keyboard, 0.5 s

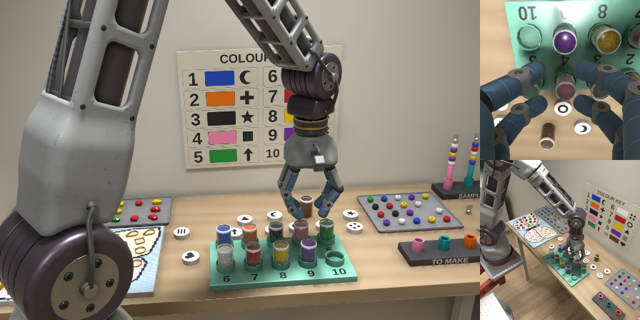R 119 418 749, 2 100 0, -100 2 -7, 26, tips 19 -20 146, 18 22 146, -18 21 146, -18 -21 146. Camera 537, -1 39 92, 100 3 0

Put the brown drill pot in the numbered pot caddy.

> d12 f17 w99 x1
